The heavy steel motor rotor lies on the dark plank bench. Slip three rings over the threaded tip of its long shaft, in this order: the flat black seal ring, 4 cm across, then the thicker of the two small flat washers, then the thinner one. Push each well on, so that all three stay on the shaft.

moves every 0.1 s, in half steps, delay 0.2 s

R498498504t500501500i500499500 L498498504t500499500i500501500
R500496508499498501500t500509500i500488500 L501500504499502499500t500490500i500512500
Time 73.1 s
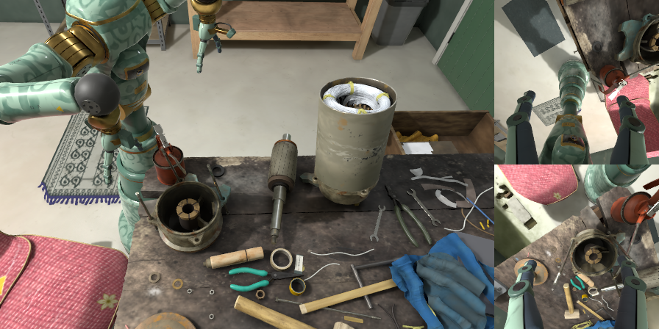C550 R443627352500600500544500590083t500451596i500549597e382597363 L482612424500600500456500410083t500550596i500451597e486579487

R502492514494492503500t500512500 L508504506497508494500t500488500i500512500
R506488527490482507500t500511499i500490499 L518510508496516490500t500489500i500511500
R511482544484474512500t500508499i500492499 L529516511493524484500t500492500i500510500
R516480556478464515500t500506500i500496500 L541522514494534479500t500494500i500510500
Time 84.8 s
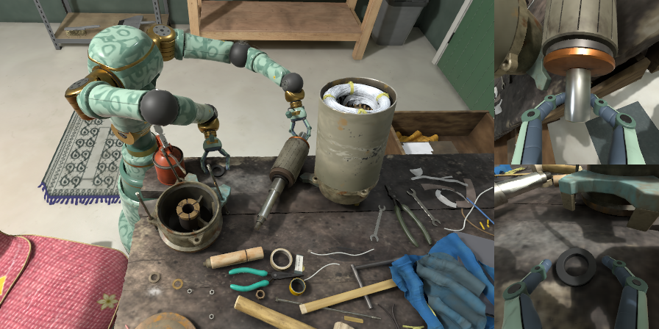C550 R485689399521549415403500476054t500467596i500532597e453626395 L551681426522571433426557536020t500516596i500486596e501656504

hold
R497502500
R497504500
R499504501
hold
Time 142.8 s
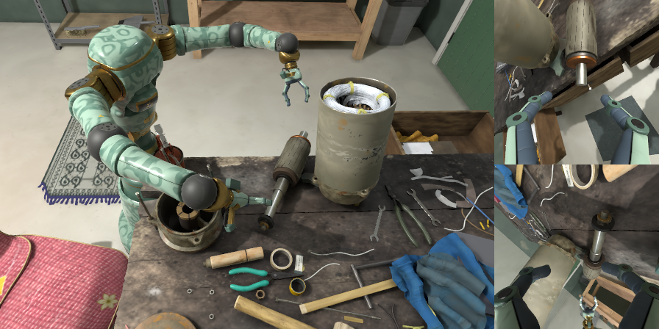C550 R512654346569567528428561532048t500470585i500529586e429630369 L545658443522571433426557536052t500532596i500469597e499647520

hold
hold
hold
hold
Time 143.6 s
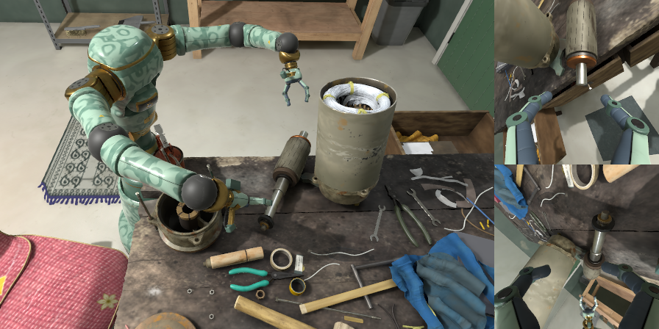C550 R512654346569567528428561531048t500470585i500529586e429630369 L546658443522571433426557536052t500532596i500469597e499647520

hold
hold
hold
hold
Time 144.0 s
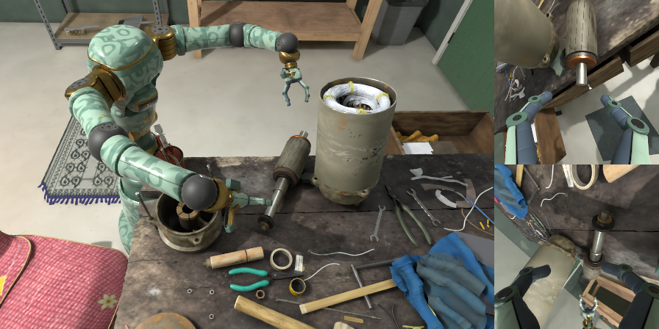C550 R512654346569567528428561531048t500470585i500529586e429630369 L546658443522571433426557536052t500532596i500469597e499647520

done
